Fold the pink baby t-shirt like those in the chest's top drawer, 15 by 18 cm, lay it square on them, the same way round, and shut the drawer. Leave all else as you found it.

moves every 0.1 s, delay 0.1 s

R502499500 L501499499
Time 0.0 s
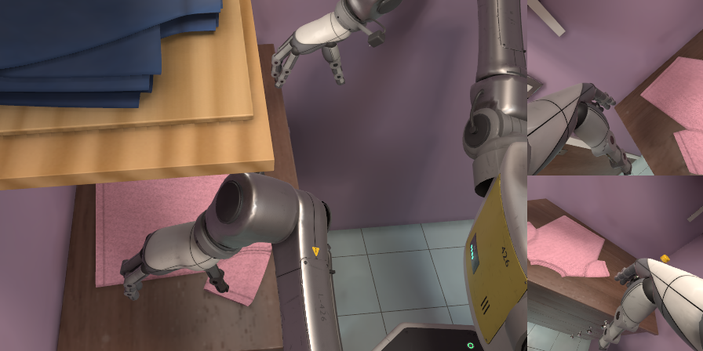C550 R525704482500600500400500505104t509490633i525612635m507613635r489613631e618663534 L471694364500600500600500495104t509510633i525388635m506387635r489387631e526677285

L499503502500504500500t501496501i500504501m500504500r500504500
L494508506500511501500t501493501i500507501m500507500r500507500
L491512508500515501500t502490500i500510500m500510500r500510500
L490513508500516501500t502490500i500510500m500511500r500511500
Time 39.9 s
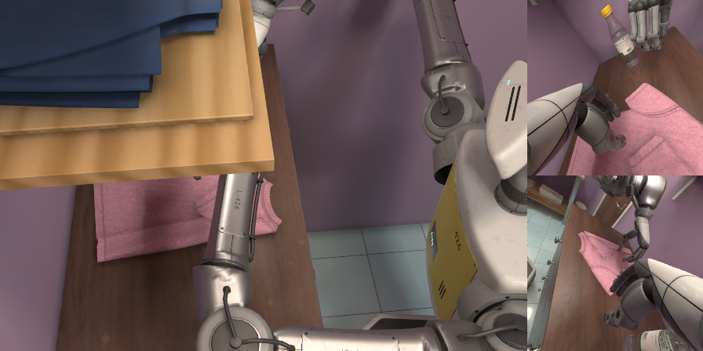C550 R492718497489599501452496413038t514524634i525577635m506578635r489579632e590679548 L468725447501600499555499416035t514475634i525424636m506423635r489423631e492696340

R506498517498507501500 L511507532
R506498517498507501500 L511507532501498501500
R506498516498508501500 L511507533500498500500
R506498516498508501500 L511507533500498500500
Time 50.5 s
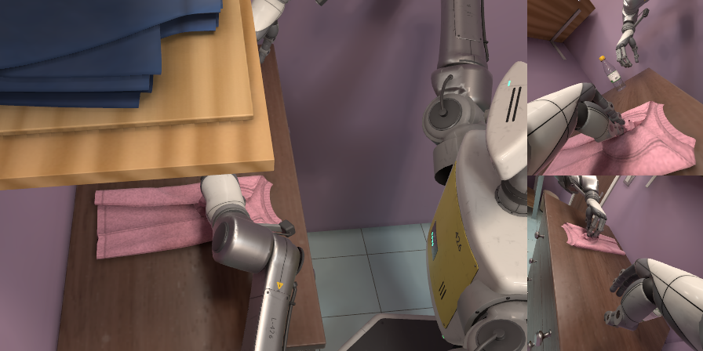C550 R496717511486599497434489425038t514524634i525577635m506578635r489579632e604669544 L484734431492589546530546416000t517458635i526446636m506445636r489448632e502729303

L501500499t503476491
Lt503476491
Lt503476490
Lt503477491i496513495
L501499498499500500500t501487495i498503499m500499499r499492501
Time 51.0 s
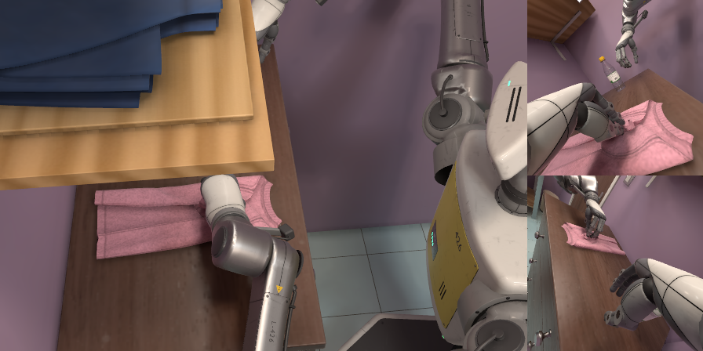C550 R496717511486599498434489425038t514524634i525577635m506578635r489579632e604669544 L484734430492588546530547417000t517458635i526446636m506445636r489448632e502731302

Lt497510499i501482502m501483501r499478502
L501498499498500500500t495529499i499466500m500469501r500468500
L501498499498500500500t495534500i500466500m500467500r501469499
L501498499498500500500t496524499i498481498m500480498
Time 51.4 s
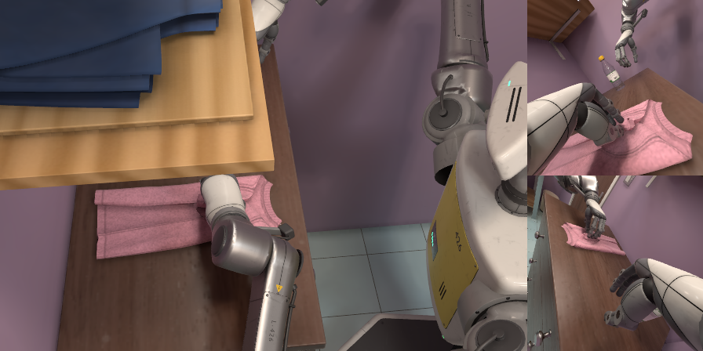C550 R496717511486599498434489425038t514524634i525577635m506578635r489579632e604669544 L484734430492589545530545416019t516466635i526431637m507430637r488428633e502729302

L501499499498500500500t499509499i499492498m500492498r500491499
L501499499498500500500i499498499
L501498499498500500500t500502500m500499500
L501497499496501500500i500499500
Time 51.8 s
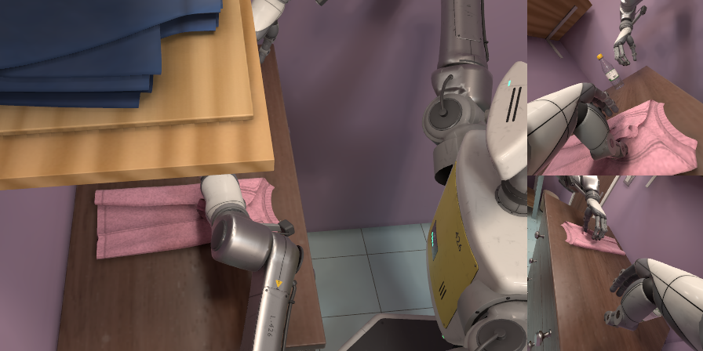C550 R496717511486599498434489425038t514524634i525577635m506578635r489579632e604669544 L484734430492590542530542414062t512488634i525410635m507410635r489409632e501727303

L501497499493501500500
L500497500491502499500
L500497500491502499500t500499500
L500497500491502499500
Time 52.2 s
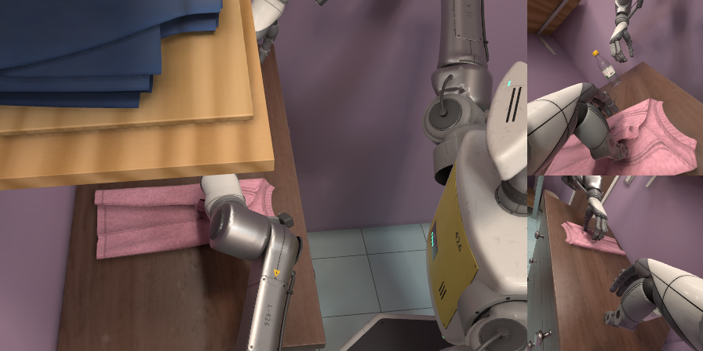C550 R496717511486599498434489425038t514524634i525577635m506578635r489579632e604669544 L484734430494594534528534410064t512490634i525409635m507409635r489409632e499720305

L500497500492502499500
L500496500492502499500
L500497500491503499500
L500498500490503499500
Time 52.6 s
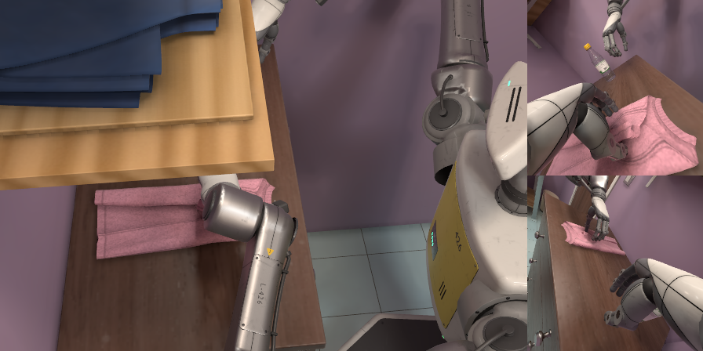C550 R496717511486599498434489425038t514524634i525577635m506578635r489579632e604669544 L484733430496597522526522406063t512489634i525409635m507409635r489409632e497711309

L500499501490503499500
L500500502490504499500
L500501502490504498500
L500501501489503498500
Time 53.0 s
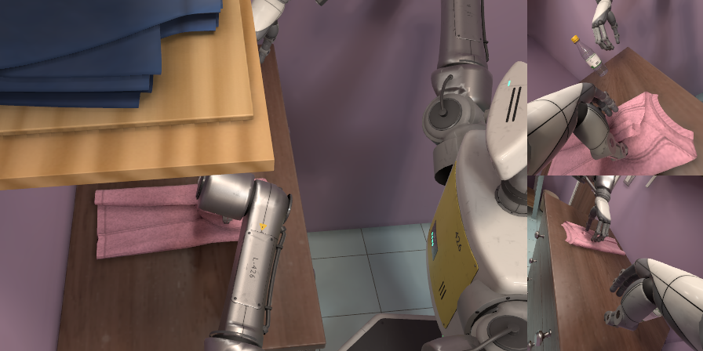C550 R496717511486599498434489425038t514524634i525577635m506578635r489579632e604669544 L483733430499600508521508403063t512489634i525409635m507409635r489409632e495703315

L500501501489503499500
L499501502490504499500
L499501502490504499500
L500500501493502499500
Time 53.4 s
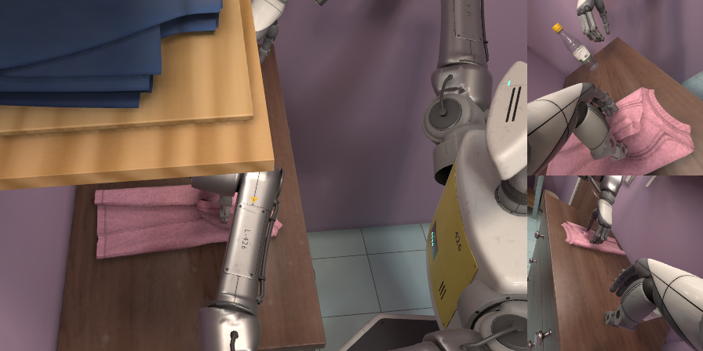C550 R496717511486599498434489425038t514524634i525577635m506578635r489579632e604669544 L483734430501600492516492402063t512489634i525409635m507409635r489409632e494696323

hold
hold
hold
hold
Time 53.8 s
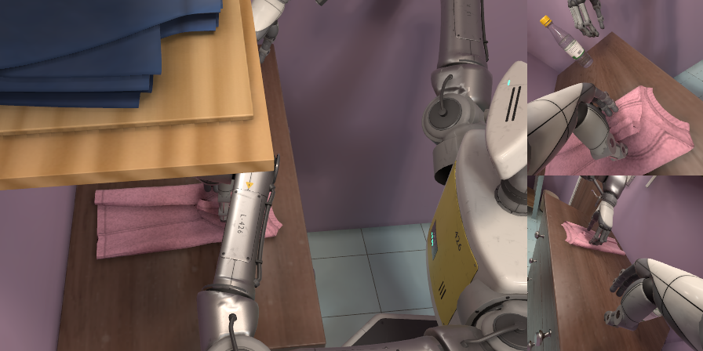C550 R496717511486599498434489425038t514524634i525577635m506578635r489579632e604669544 L483735431502599486514486402063t512489634i525409635m507409635r489409632e494694326

L501499499
L501499497
L502499494
L503500492
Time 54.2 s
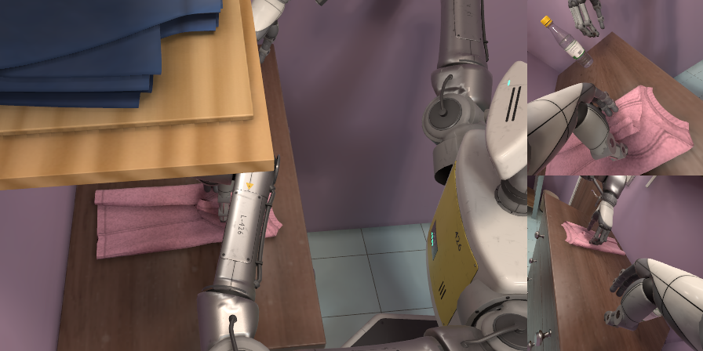C550 R496717511486599498434489425038t514524634i525577635m506578635r489579632e604669544 L483734430502599486514486402063t512489634i525409635m507409635r489409632e494694326

L503500491
L502499491
L502499491
L503500491
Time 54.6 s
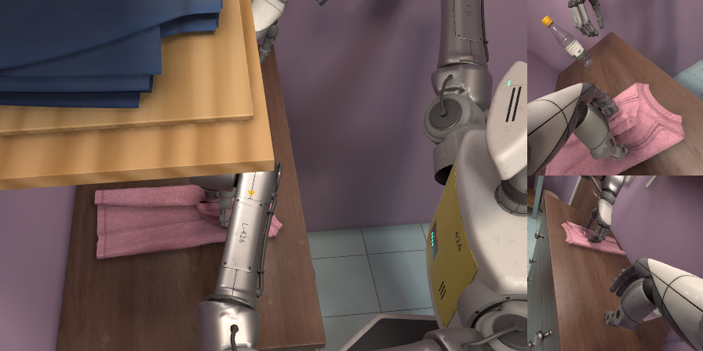C550 R496717511486599498434489425038t514524634i525577635m506578635r489579632e604669544 L483735427502599486514486402063t512489634i525409635m507409635r489409632e494694323

L503500491501500500500
L502499491
L502499491
L503499491e502496493
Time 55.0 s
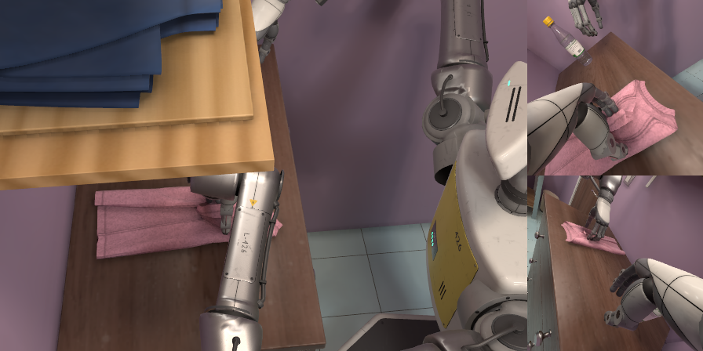C550 R496717511486599498434489425038t514524634i525577635m506578635r489579632e604669544 L484735423502599487514487402063t512489634i525409635m507409635r489409632e495695319

L503499491e502497493
L502499490
L502499490
L502499490
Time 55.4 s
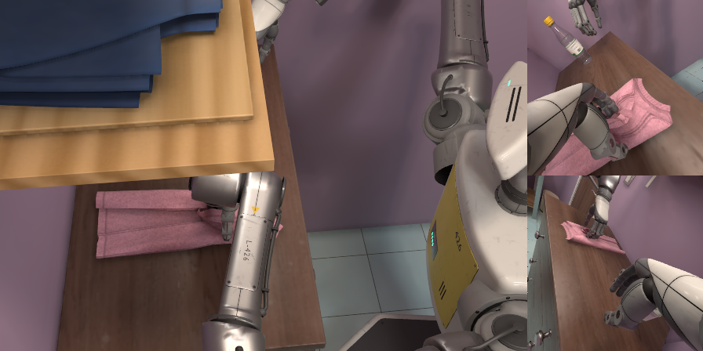C550 R496717511486599498434489425038t514524634i525577635m506578635r489579632e604669544 L485735420502599487514487402063t512489634i525409635m507409635r489409632e496694315

L503499491
L503499491
L503499490
L502499490
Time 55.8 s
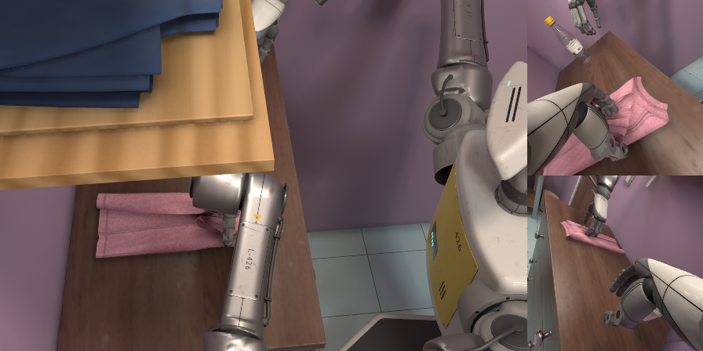C550 R496717511486599498434489425038t514524634i525577635m506578635r489579632e604669544 L485735416502599487514487402063t512489634i525409635m507409635r489409632e497694312

L502499490
L503499490
L503499490
L502499490
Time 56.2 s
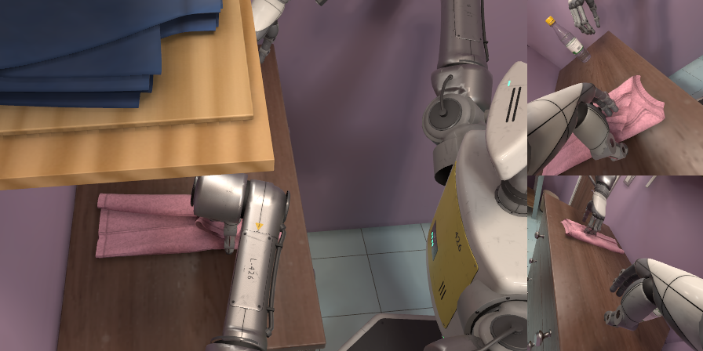C550 R496717511486599498434489425038t514524634i525577635m506578635r489579632e604669544 L486735413502599487514487402063t512489634i525409635m507409635r489409632e498695308

L502499491
L503500491
L502500490
L502499491
